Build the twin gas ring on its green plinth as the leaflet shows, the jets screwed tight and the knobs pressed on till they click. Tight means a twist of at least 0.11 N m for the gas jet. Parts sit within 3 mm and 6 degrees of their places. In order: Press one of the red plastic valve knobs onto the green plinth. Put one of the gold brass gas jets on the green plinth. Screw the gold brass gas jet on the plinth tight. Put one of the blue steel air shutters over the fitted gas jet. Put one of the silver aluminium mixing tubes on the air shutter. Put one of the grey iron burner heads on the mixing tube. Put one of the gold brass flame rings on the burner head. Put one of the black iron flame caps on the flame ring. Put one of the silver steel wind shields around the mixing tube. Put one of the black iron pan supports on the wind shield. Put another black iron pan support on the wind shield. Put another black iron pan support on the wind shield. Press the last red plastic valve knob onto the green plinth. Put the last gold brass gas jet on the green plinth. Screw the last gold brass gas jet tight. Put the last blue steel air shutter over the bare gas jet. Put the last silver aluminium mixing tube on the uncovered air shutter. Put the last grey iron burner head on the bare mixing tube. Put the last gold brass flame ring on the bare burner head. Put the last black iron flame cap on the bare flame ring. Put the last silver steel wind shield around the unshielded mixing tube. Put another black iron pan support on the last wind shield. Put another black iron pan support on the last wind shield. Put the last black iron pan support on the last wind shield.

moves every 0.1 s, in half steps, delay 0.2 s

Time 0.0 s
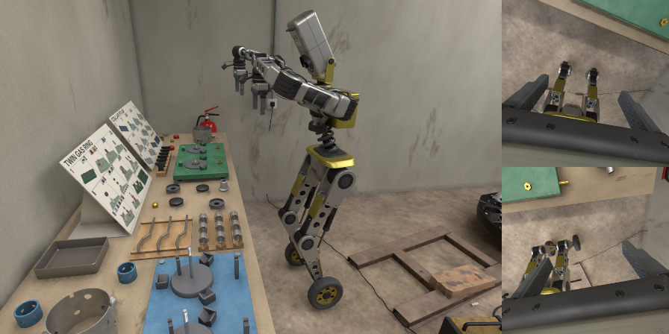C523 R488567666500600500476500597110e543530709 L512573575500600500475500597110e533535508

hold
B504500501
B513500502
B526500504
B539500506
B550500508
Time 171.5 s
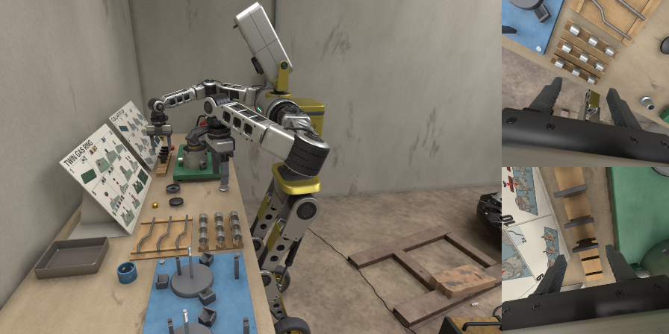C523 R396622576500600500599500514062e453555619 L479596445500600500459500591071e532559401

R500510500
R500522500
R500530500
R500528500
R500522500
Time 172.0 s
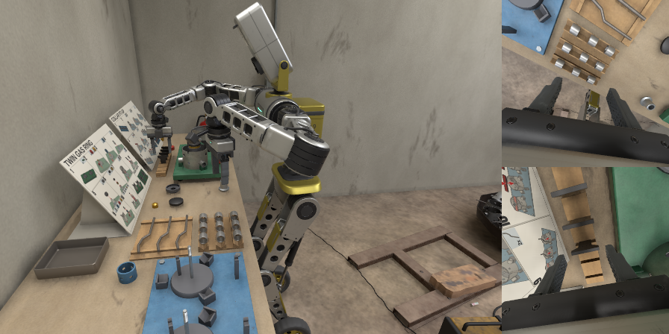C523 R396625577500600500599500513062e453556619 L479596445500600500459500591071e532559401

R499514501
R500508500
R500504500
hold
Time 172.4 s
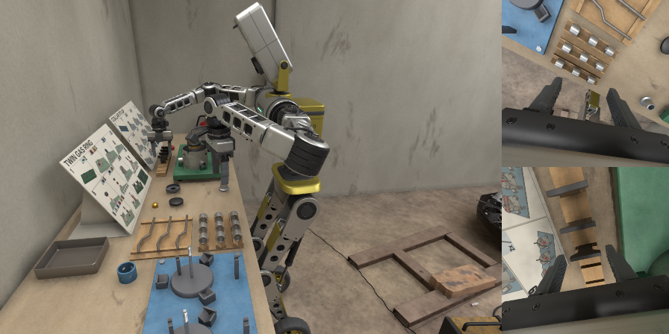C523 R396629577500600500599500513062e453558619 L479596445500600500459500591071e532559401

R500500500500500500460
R500500500500500500460
R500500500500500500460
R500500500500500500490
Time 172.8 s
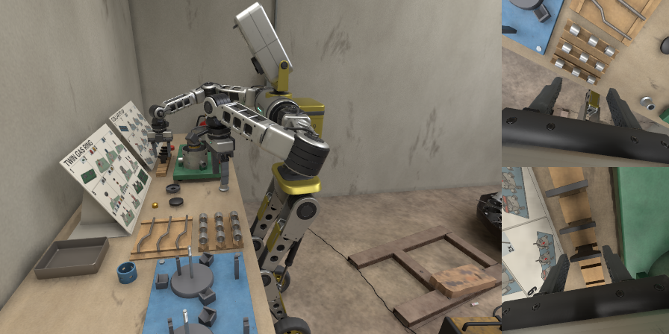C523 R396630577500600500599500513047e453558619 L479596445500600500459500591071e532559401

R500500500500500500490
R500500500500500500490
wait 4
R500484500
R501464499500498500500
R503440497500492500500
R508422494500482500500
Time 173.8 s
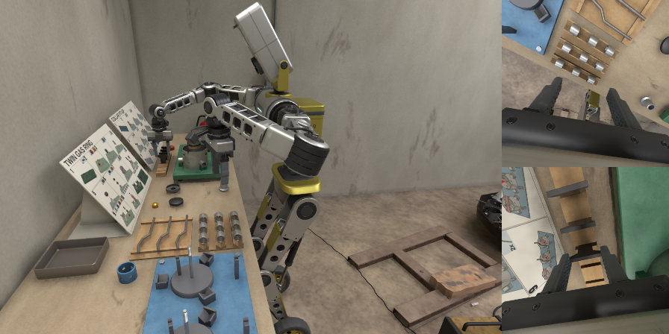C523 R396628577500600500599500514047e453558619 L479596445500600500459500591071e532559401

R521410484500464500500
R539408471501448499500
R557420457501440499500e511456505
R571436449500440497500
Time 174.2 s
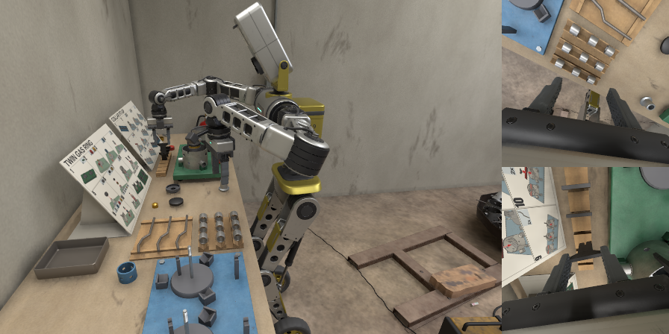C523 R399611574499600500594501533047e454551621 L479596445500600500459500591071e532559401

R580454441499440499500
R585468437500440500500
R583478438500442500500
R579484440500448497500
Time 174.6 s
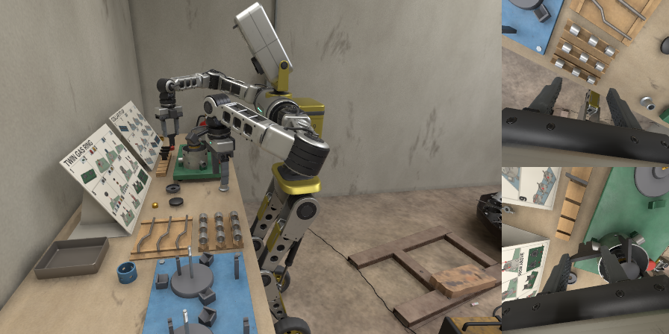C523 R415598563499600500571500571047e456544622 L479596445500600500459500591071e532559401

R567496450500458497500
R553508459500470500500
R530516477500484500500
R512518490
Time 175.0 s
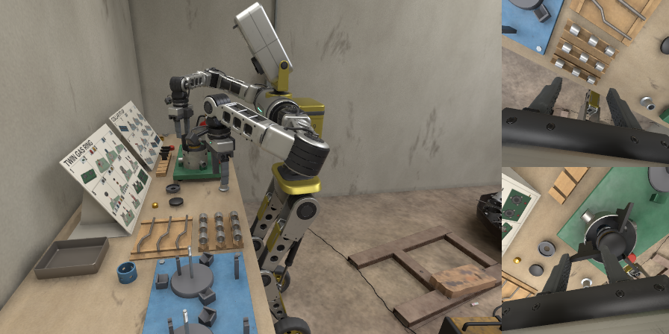C523 R430596551500600500541500591047e456542619 L479596445500600500459500591071e532559401

R503514497
hold
R500500500
hold
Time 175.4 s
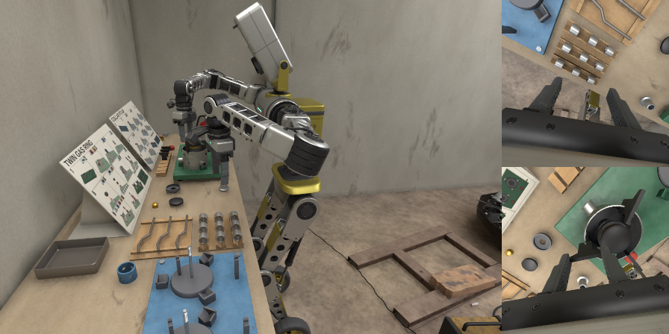C523 R433599549500600500537500593047e454543617 L479596445500600500459500591071e532559401

hold
R500500500497500500500
R500504500
R499508501
R500510500
R500510500
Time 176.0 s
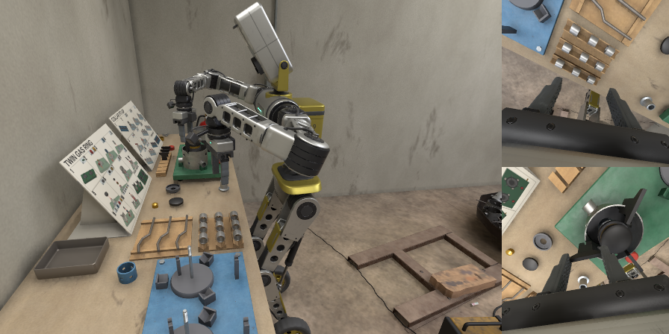C523 R433599549500600499537501593047e455543618 L479596445500600500459500591071e532559401

R500510500
R500512500
R500512500
R501512501e500500500
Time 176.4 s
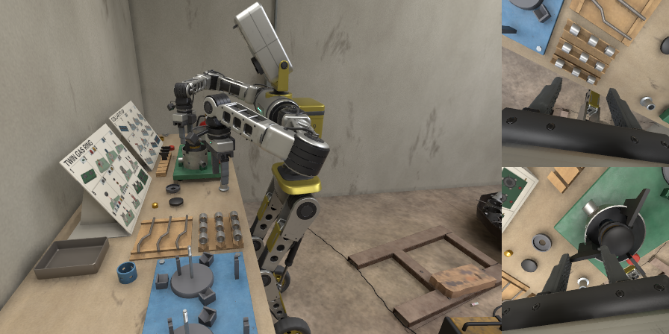C523 R433602549500600499537501593047e454544618 L479596445500600500459500591071e532559401

R501510501e500500500
R500510500
R499510499
R500506500
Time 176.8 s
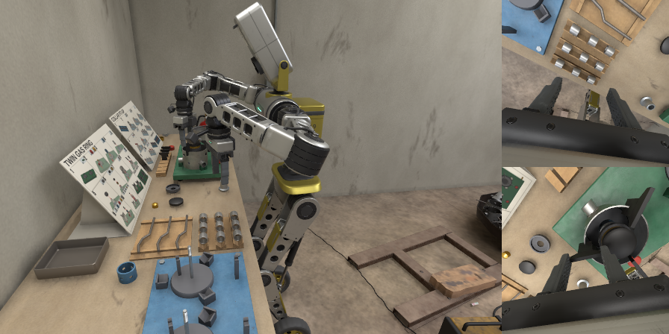C523 R433604549500600499537501593047e454545618 L479596445500600500459500591071e532559401

hold
hold
hold
R500500500500500500515
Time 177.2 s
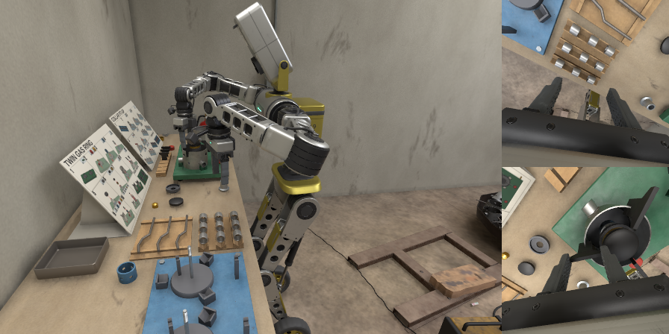C523 R433606549500600499537501593047e454546618 L479596445500600500459500591071e532559401

hold
hold
hold
R500498500
R500492500
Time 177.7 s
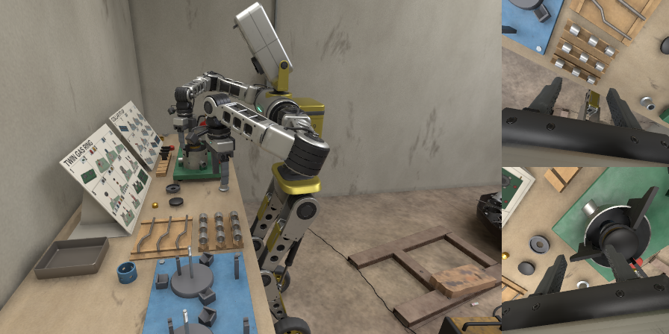C523 R433606549500600499537501593062e454546618 L479596445500600500459500591071e532559401

R499482499
R499474499
R500478500
hold
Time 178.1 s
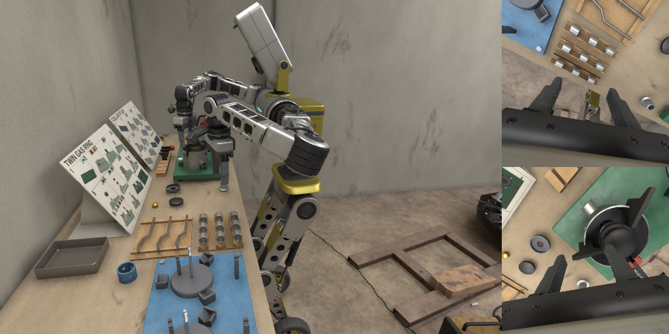C523 R433604549500600499537501593062e454545618 L479596445500600500459500591071e532559401

R500498500
hold
hold
R500508500500500500505
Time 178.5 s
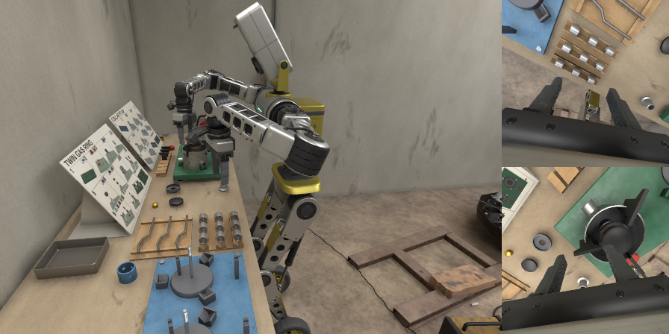C523 R433601549500600499537501593062e455544618 L479596445500600500459500591071e532559401

R500516500501500499500
R501520501
R500520500
R500516500
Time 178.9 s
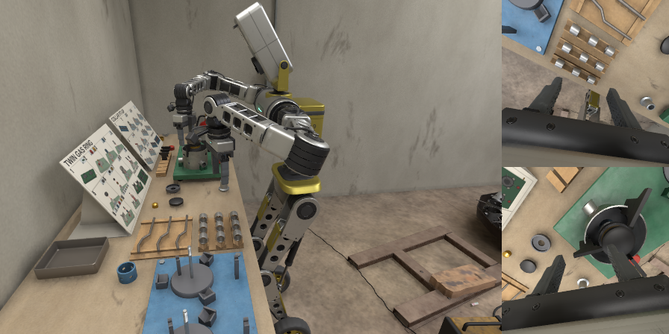C523 R433603549500600500537500593067e454544618 L479596445500600500459500591071e532559401

R500510500
hold
hold
R500500500500500500460
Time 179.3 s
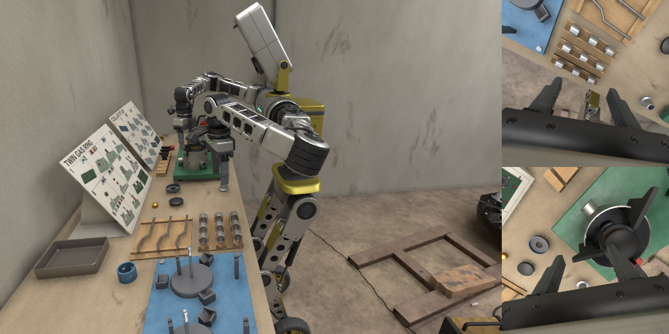C523 R433606549500600500537500593067e454546618 L479596445500600500459500591071e532559401

R500500500500500500460
R500500500500500500460
R500500500500500500490
R500500500500500500490
R501500499500500500490
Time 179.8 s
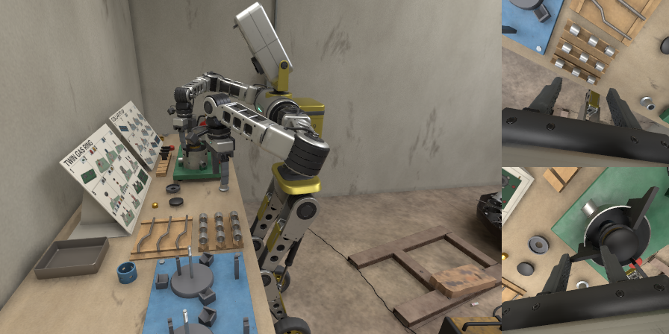C523 R433606549500600500537500593047e454546618 L479596445500600500459500591071e532559401

hold
hold
R500500500
hold
hold
R500500500500500500515
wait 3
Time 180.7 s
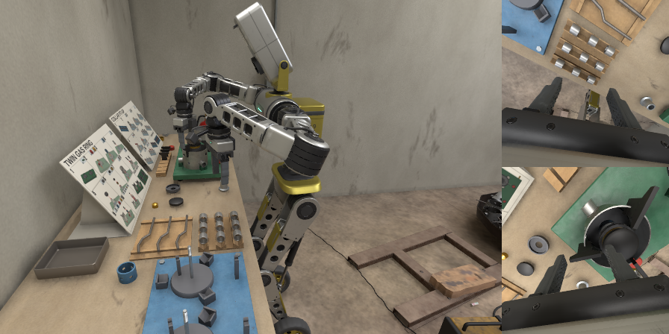C523 R433606549500600500537500593062e454546618 L479596445500600500459500591071e532559401

R500496500
R500492500
R500484500
R500476500e504482498
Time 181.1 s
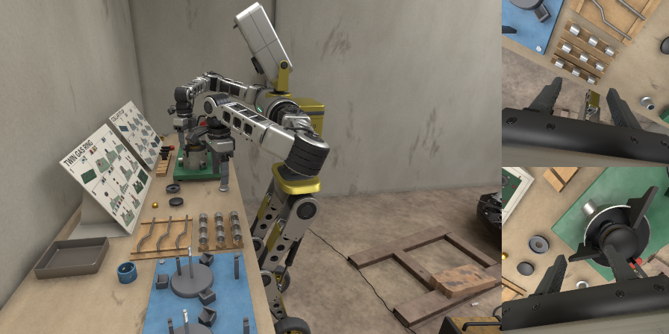C523 R433605549500600500537500593062e454546618 L479596445500600500459500591071e532559401

R500476500
hold
hold
hold
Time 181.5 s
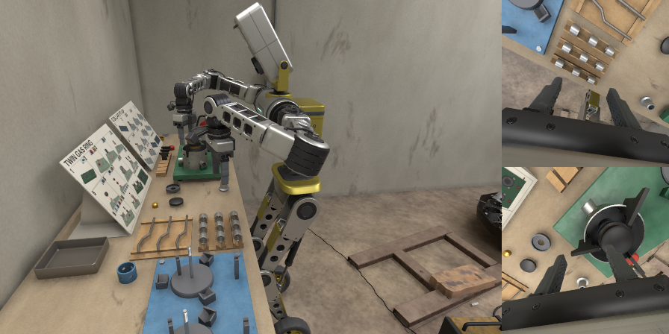C523 R434601549500600500537500593062e454543618 L479596445500600500459500591071e532559401

R493492513500502500491
R485486530500504503500
R473490554502506504500
R462498575503508506500
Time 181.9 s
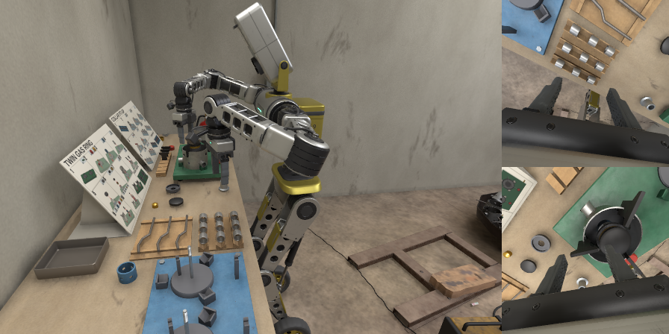C523 R432600550500600500538500592053e455543618 L479596445500600500459500591071e532559401

R454506592505512510500
R452512600506516511500
R450518602507518513500e537508549
R449520603507518513500
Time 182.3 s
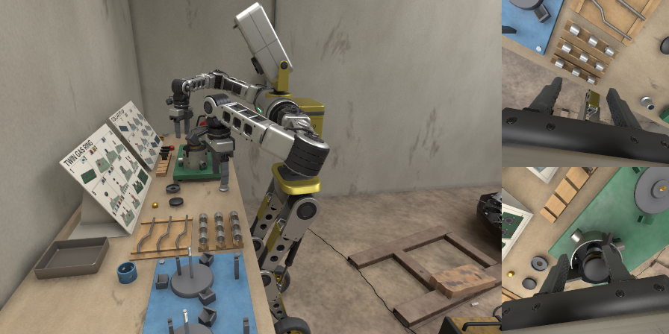C523 R424600567494600503545500589053e460545628 L479596445500600500459500591071e532559401

R449518603507518513500
R451520605509518511500
R450520602510516512500
R450520602510516512500
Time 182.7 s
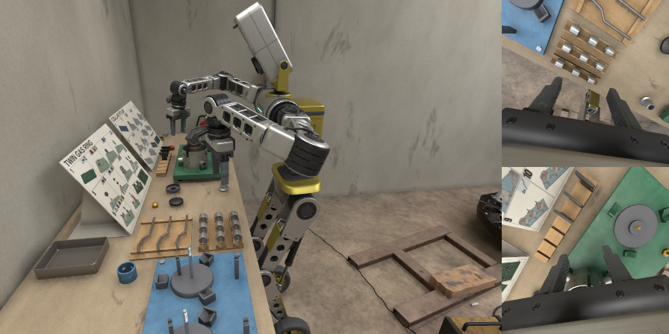C523 R414604590487599509557500582053e468548638 L479596445500600500459500591071e532559401

R452520603509516511500
R452522603509518511500
R452526603509518511500e509508508
R452530600510518510500
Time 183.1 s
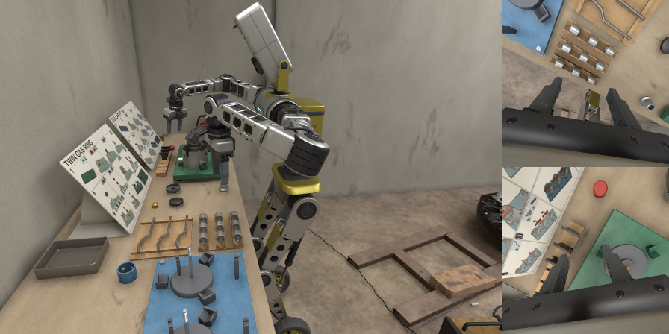C523 R403608612480596517566500575053e473551643 L479596445500600500459500591071e532559401

R454536595512516511500
R458544585510514510500
R468550566507512507500
R477552544506508506500
